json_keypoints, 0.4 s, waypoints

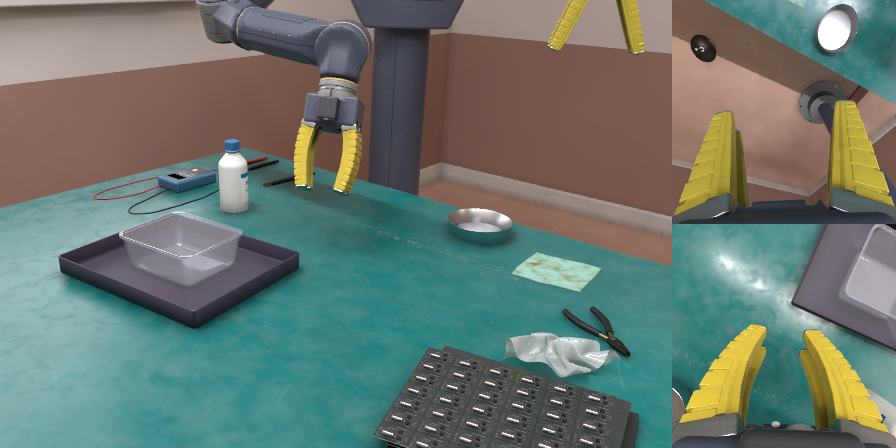R 770 -217 867, 40 -14 -91, -31 -95 1, 45. L 610 269 1076, 0 0 -100, -19 -98 0, 110. Camera 1799 -234 1217, -93 4 -37, 3 100 2
{"right": {"points": [722.8, -200.5, 976.3, 780.4, -186.2, 867.0, 760.3, -248.3, 867.8]}, "left": {"points": [609.7, 269.1, 1196.3, 597.1, 205.2, 1076.3, 622.3, 332.9, 1076.3]}}

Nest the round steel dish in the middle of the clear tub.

{"right": {"points": [681.2, -69.8, 976.7, 731.2, -43.3, 866.1, 724.5, -107.5, 866.5]}, "left": {"points": [609.6, 269.3, 1196.2, 597.1, 205.4, 1076.3, 622.2, 333.1, 1076.2]}}
